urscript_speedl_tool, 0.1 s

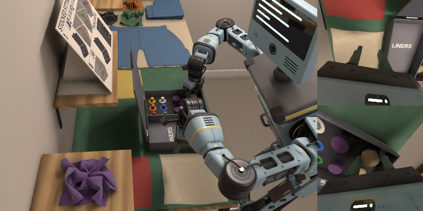R 208 1081 1265, 0 100 0, 70 0 71, 53. L 106 984 856, -18 98 1, 8 0 100, 46. Base. Camera 1126, 2 67 74, 100 -3 0

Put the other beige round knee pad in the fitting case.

speedl(in_tool([0.000, -0.006, 0.015, 0.00, 0.00, 0.00]), a=5) # right
rq_move(147) # right
speedl(in_tool([0.000, 0.000, 0.000, 0.00, 0.00, 0.00]), a=5) # left
rq_move(150) # left
set_base([0.000, 0.000, 0.00])
